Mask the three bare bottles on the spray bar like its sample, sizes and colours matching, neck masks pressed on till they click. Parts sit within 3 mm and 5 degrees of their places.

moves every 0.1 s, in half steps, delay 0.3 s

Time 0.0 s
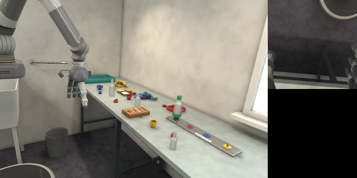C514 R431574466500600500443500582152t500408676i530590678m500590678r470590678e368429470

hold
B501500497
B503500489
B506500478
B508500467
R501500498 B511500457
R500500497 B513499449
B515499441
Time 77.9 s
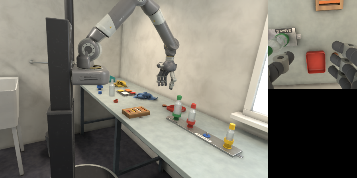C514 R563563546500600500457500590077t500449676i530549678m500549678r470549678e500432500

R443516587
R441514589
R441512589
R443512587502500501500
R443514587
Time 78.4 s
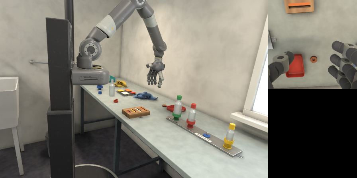C514 R545568574500600500457500590077t500449676i530549678m500549678r470549678e498434516

R443516587
R441514589503498500500
R441514589
R443514587
R441514586
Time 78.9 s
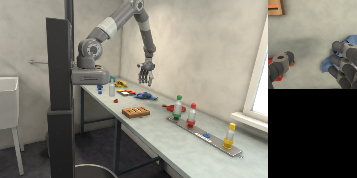C514 R531571596499600501457499590077t500449676i530549678m500549678r470549678e496437528

R438514583
R436514582
R435514581
R432514579
R428514576
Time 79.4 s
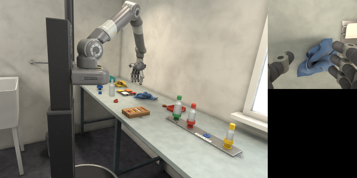C514 R514575620499600501457499590077t500449676i530549678m500549678r470549678e492444543

R425514574
R424514572503500500500
R422514568
R418512563
R415512561502500501500
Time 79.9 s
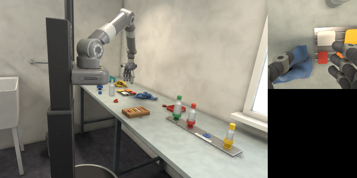C514 R494579642500600501457499590077t500449676i530549678m500549678r470549678e484453559

R412514558
R410514554
R408514550
R404514545
R404514542
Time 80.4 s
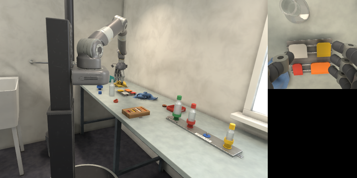C514 R470583659499600502457498590077t500449676i530549678m500549678r470549678e472463572

R404512542
R405514540
R405520540
R407526539504500501500
R413534537
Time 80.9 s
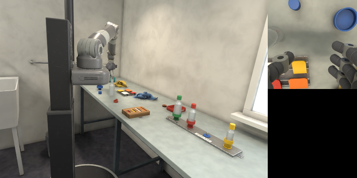C514 R443587672499600502457498590077t500449676i530549678m500549678r470549678e456474581

R426542534502500501500
R451544520
R477540510
R495520504
R500506500
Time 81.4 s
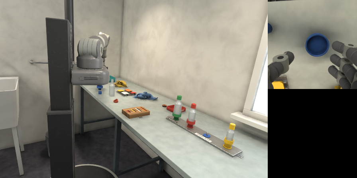C514 R420596682499600502457497590077t500449676i530549678m500549678r470549678e439492588

hold
hold
R499516502
R496534502t500503500i500498500m500498500r500498500
R496540502i500497500m500497500r500497500
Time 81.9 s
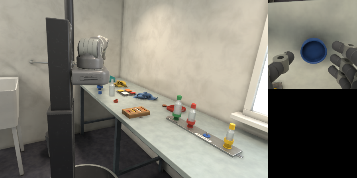C514 R419600683499600503457497590077t500449676i530549678m500549678r470549678e437498589

R500534500t500511500i500488500m500488500r500488500
R501518498t500502500i500499500m500499500r500499500
R500504500t500507499i500497499m500497499r500497499
Rt500512498i500494499m500494499r500494499
Rt500514498i500492499m500492499r500492499
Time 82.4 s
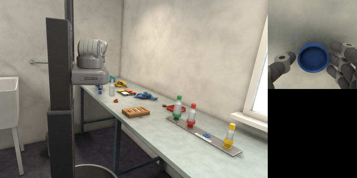C514 R418609683499600503457497590065t500454676i530542678m500543678r470542678e435506589

Rm500492499
Rt500510499i500495500m500489499r500495500
Ri500496500m500487499r500496500
Rt500510498i500496500m500486498r500496500
R501498498m500485498
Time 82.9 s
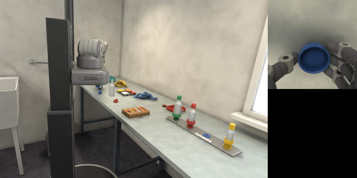C514 R418609683499600503457497590060t500461675i530536677m500544678r470536677e435506589

R501480498t500508499m500488499r500499500
R501456498t500507499i500499500m500489499
R501428496500502500500t500506499i500501500m500490499r500501500
R504408488t500506499
R510398480500504500500t500505499
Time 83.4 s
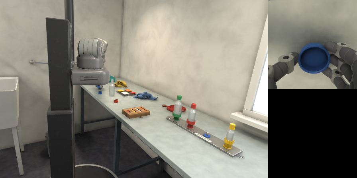C514 R418606683499600503457497590060t500461676i530533677m500544679r470533677e436504589

R515400468t500504499m500491499r500501500
R521408453498504499500m500490499
R527418440498506499500t500506499m500489498
R533434425499506502500t500507499i500499500m500488498r500499500e545396449
R539454414499504502500t500508499
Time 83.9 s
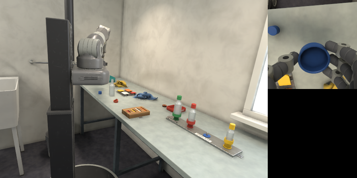C514 R421581677499600504460496591060t500460676i530534678m500544679r470534677e440480585

R542474406497506500500
R543486402497506500500
R544494400497506500500m500490499
R547496397497506500500t500507499
R547496397498506499500t500506499m500491499
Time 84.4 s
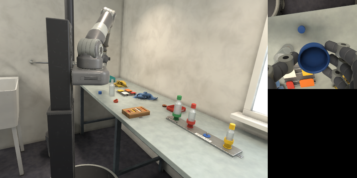C514 R431567655499600504465496593060t500460676i530534678m500543678r470534677e451451570

R547496397498506499500i500501500r500501500
R548496398497506500500
R552496401497506500500t500505499
R553496402497506500500m500490498
R555496403497508500500
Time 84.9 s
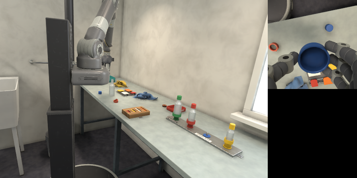C514 R444566626499600505470495595060t500460676i530534678m500544679r470534677e457433552

R559496404498508499500t500507499i500499500m500489498r500499500
R562496407500506500500t500508499
R565496409499506502500
R567496410497508500500
R570496413498508499500m500490499
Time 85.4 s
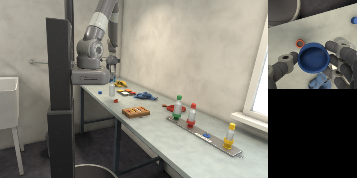C514 R459565599500600505476496597060t500460676i530534678m500543678r470534677e460422533

R572496414498508499500t500507499
R575496419498508499500t500506499m500491499r500501500
R578496422498508499500i500501500
R581496421498506499500t500505499
R582496424500506500500
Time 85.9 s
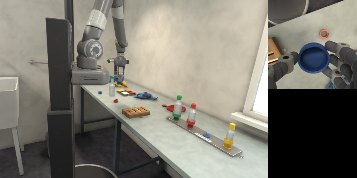C514 R479564575500600505483495599060t500460676i530534678m500544678r470533677e460416516

R585496427500508500500m500489499
R588496429498508499500t500506499
R587496431498508499500t500507499i500499500r500499500
R587496431498508499500
R588494429498508499500m500489498
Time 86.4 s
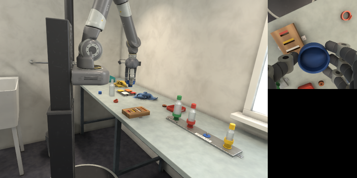C514 R502563553500600505490495599060t500460676i530534678m500543679r470534677e462415506

R587494431498508499500m500490499
R588496432498506499500
R590496430498506499500t500506499m500491499r500501500
R588496429498508499500i500501500
R587496431500508500500t500505499
